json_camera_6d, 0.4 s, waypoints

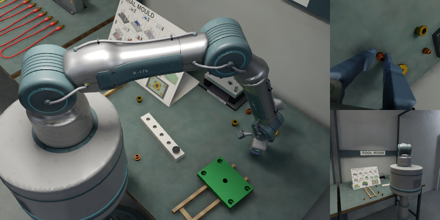R 335 120 1349, 9 33 94, 24 -92 30, 24. Base. Camera 1156, 0 -62 -79
{"arm": {"position": [0.335, 0.120, 1.349], "rotation": [-0.966, -0.204, 0.161, 0.245, -0.923, 0.297], "gripper": 0.024}, "base": [0.000, 0.000, 0.000]}

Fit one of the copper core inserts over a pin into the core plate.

{"arm": {"position": [0.336, 0.121, 1.349], "rotation": [-0.963, -0.209, 0.170, 0.251, -0.922, 0.294], "gripper": 0.000}, "base": [0.000, 0.000, 0.000]}
